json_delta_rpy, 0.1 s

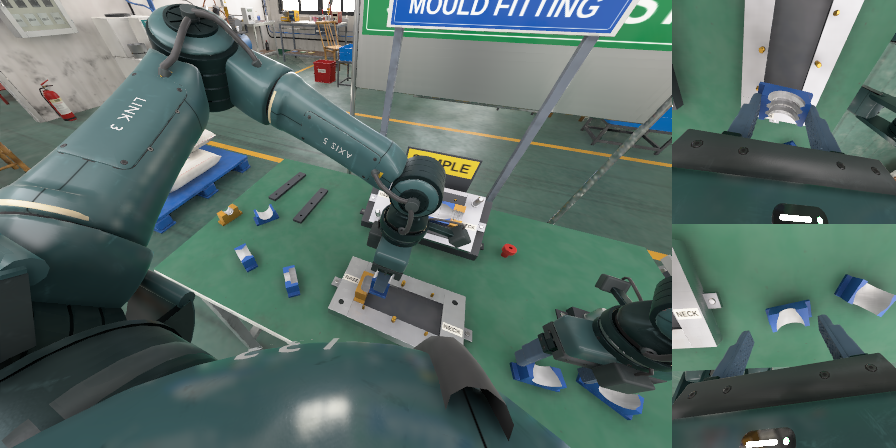R 330 -259 72, 0 1 -100, 16 -99 -1, 84. L 359 42 117, 0 5 -100, -100 0 0, 55. Base. Head 24 46. Camera 103 33 497, 64 28 -72, 40 -91 0

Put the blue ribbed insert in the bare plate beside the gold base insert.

{"left": {"position": {"x": 0.2, "y": -0.2, "z": -8.5}, "grip": 0.41}}
